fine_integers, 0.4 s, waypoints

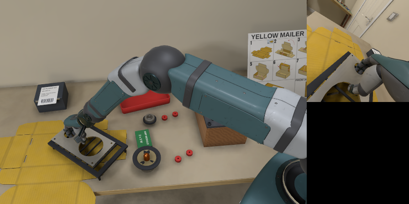R 765 115 51, 6 2 -100, 99 13 6, 41, tips 15 18 124, 24 74 125, 6 74 125. Base. Camera 110 386 839, 49 -53 -69, -75 -66 -3
76463,11490,5097,20528,23355,766,4088,1525,1814,12412,2399,7390,12542,630,7415,12532,0,0,0

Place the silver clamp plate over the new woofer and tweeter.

76419,11501,5543,20687,23328,754,2346,1725,4117,11916,2259,6184,12331,556,6296,12194,-4,0,3
